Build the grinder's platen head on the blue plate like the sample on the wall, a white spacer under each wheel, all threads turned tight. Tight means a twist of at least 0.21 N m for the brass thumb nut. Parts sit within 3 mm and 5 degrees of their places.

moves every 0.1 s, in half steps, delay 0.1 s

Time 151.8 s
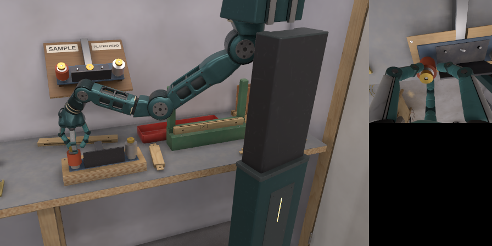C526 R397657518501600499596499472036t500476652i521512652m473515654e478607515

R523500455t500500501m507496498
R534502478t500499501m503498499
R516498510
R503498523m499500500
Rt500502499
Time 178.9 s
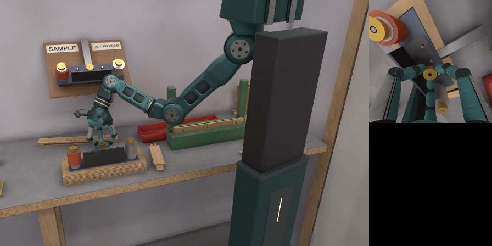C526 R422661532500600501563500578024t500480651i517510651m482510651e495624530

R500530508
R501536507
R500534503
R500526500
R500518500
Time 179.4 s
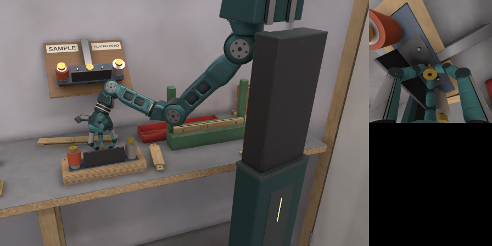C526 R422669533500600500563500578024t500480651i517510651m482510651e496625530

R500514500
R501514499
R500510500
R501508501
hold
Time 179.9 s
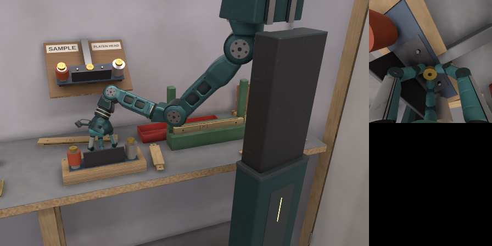C526 R422672533500600501563500578023t500479651i517510651m482510651e497625530

hold
R501504499t500504499i495498498m506497498
R501502499t500501500i499500500m500500501
R501502499499502499500t500499500i501500500m499500500
R500502503
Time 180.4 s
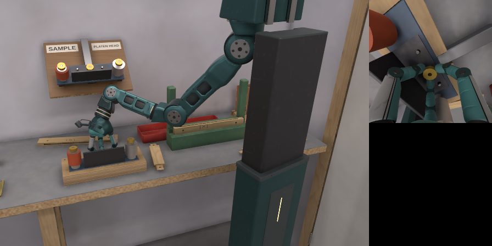C526 R422672533500600500563500578026t500478652i518510651m482511652e497625530

R491500523
R481498535
R479498490
R488498439t500503499
R530498451m506496498
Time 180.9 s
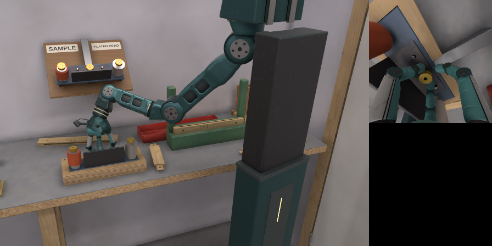C526 R420673531501600500563500577031t500478651i518510651m475514653e494623530

R559500503501500501500m509495497
R525504543i494496498m504498499
R464500549i491495497m501500500
R448498504
R473502448t500507497i499500499
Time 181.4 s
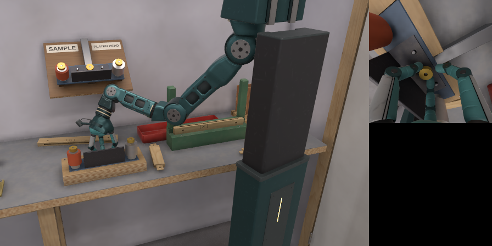C526 R420672535501600500563499578030t500476652i517510651m477513652e494623531

R523502455i501500500
R559502503t500501500m508495497
R530504541t500499501
R467500549i492495498m501499500
R448498504t500504499
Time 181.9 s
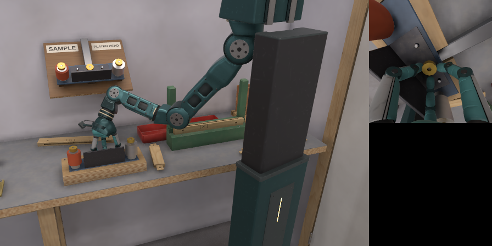C526 R422672535500600500563500578029t500472653i518511651m483510650e496625532

R472502449t500508497i499499499m499501500
R523502455i501500500m505497498
R559502503t500501500m508495497
R530502541t500499500
R470500549i492495498m501499500
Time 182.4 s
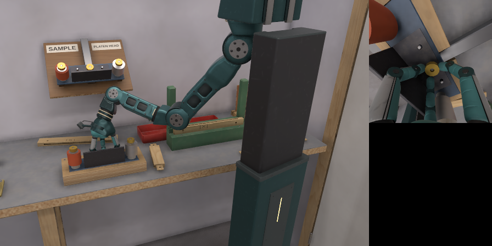C526 R425673532500600500563500578029t500474653i521512652m483510650e499628530

R448498504i495497498m499500500
R469502449t500509498i499499500
R521502456
R561500504t500501500m508496498
R530502541t500499500
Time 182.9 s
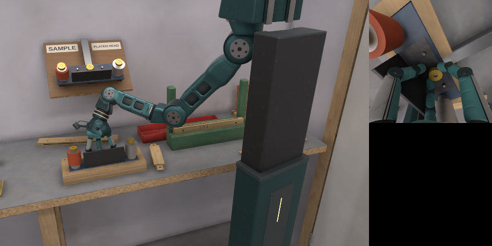C526 R425673531500600501563500578030t500479651i524514654m481511651e500628529

R467500549i492496497m501499500
R448500504
R472504449t500508497i499499499
R523502455i501500500
R561500504t500501500m508495497
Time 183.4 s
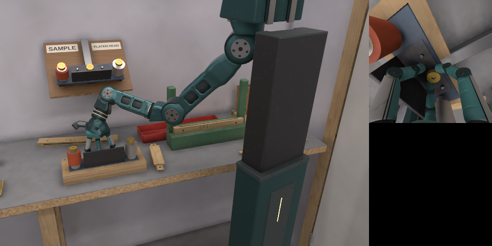C526 R421673530499600500563500578031t500479651i522513653m479512652e496626529

R530502541i495497498
R467498549t500499500i492495497m501499499
R448498504t500504499m499500501
R470504450t500508498i499499500m499501501
R523502458t500501500i502501502m501499500
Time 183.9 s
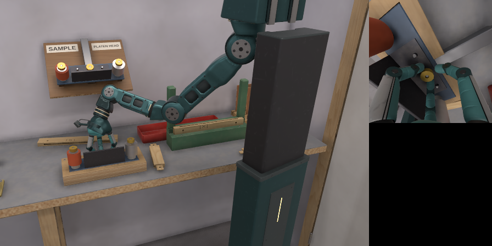C526 R420673531501600500563500578030t500478652i517510651m476514653e494624529

R561500504t500498501i504502502m504498499
R530502541t500497501
R467500549
R446500503
R469504449t500506498
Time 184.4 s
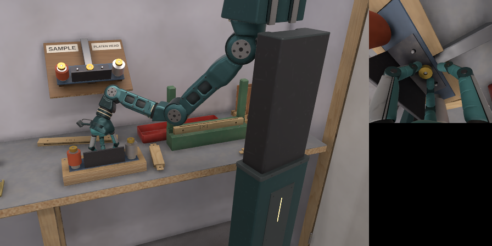C526 R420673535500600500563500578035t500474653i522513653m477513653e494623531

R523502458
R562500503
R528502543
R466500551i495497498
R446500503t500502500
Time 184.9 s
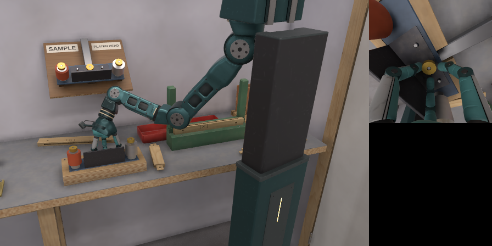C526 R423673535500600500563500578036t500470654i522513653m479512652e496625532

R471502448t500506499i499500500m499500501
R523502455m502499500
R562502503m505497499
R528502543t500499500m502499499
R466500551t500499500i495497498
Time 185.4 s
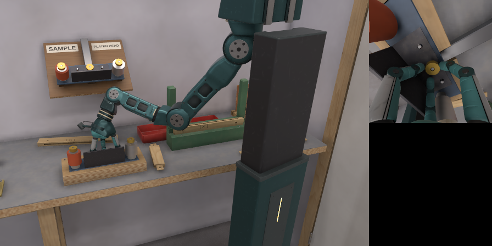C526 R426673533500600500563500578034t500473653i523513653m479512652e499628530

R446502503t500502499
R468504448t500506498
R513500459
R547500502m505497499
R531500520
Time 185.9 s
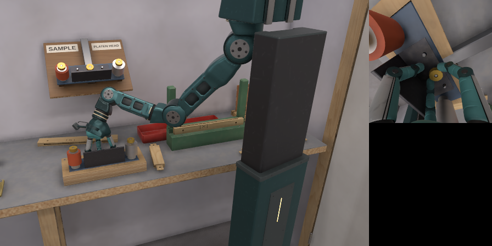C526 R423673531500600501563500578035t500476652i525514653m478512652e498627529

R496500513
R482500507i496498499
Ri499499500
Rt500499500m499500500
hold
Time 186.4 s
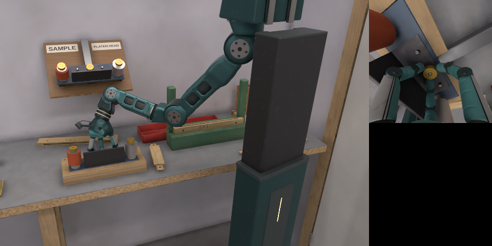C526 R422673532500600500563500577031t500476652i521512652m479512652e497626530

hold
hold
hold
Rt500501500
R500500500
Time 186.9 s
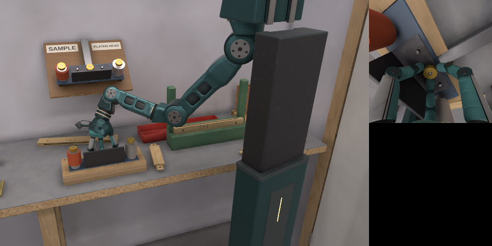C526 R422673532500600500563500577032t500475652i521512652m479512652e497626530

R501500501
hold
hold
R491500525
R481500538
